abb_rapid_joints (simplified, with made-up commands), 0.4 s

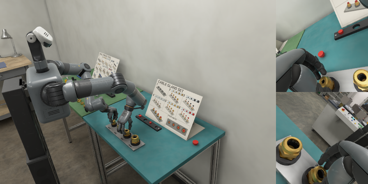R joints 89 22 -127 64 -44 78 15, 445 -75 62, 0 0 -100, -92 -39 0, 40, tips 17 18 123, 26 75 124, 6 75 125, -13 40 66. L joints 59 43 -105 123 26 -98 147, 410 92 62, 0 1 -100, -77 -64 -1, 28, tips 17 -24 124, 26 -69 124, 6 -69 125, -13 -40 67. Torso joints 804. Base. Camera 68 -1247 959, 34 82 -45, 90 -42 -9
T_ROB_R: MoveAbsJ [89.1,21.9,-127.5,64.2,-44.3,78.4,15.2], v10, fine, tool0;
T_ROB_R: g_MoveTo 40.2;
T_ROB_R: Set_thumb [16.6,18.3,123.4];
T_ROB_R: Set_index [26.1,74.8,124.4];
T_ROB_R: Set_middle [5.6,75.1,124.5];
T_ROB_R: Set_ring [-13.1,40.4,66.3];
T_ROB_L: MoveAbsJ [59.5,43.5,-104.6,123.3,26.4,-98.0,146.7], v10, fine, tool0;
T_ROB_L: g_MoveTo 28.3;
T_ROB_L: Set_thumb [17.2,-24.3,124.0];
T_ROB_L: Set_index [25.5,-69.1,124.2];
T_ROB_L: Set_middle [5.6,-69.0,124.6];
T_ROB_L: Set_ring [-13.1,-40.0,66.6];
Set_torso [804.2];
Set_base [0.0,0.0,0.0];

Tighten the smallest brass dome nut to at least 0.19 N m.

T_ROB_R: MoveAbsJ [88.8,22.2,-127.3,64.1,-43.8,78.2,16.1], v10, fine, tool0;
T_ROB_R: g_MoveTo 31.2;
T_ROB_R: Set_thumb [16.7,20.1,123.5];
T_ROB_R: Set_index [25.8,67.9,124.4];
T_ROB_R: Set_middle [5.6,68.9,124.6];
T_ROB_R: Set_ring [-13.3,40.7,65.9];
T_ROB_L: MoveAbsJ [59.7,44.2,-105.3,123.6,25.2,-96.4,145.5], v10, fine, tool0;
T_ROB_L: g_MoveTo 16.1;
T_ROB_L: Set_thumb [17.1,-27.9,123.1];
T_ROB_L: Set_index [24.3,-60.2,125.1];
T_ROB_L: Set_middle [5.6,-62.9,124.6];
T_ROB_L: Set_ring [-13.3,-40.0,66.7];
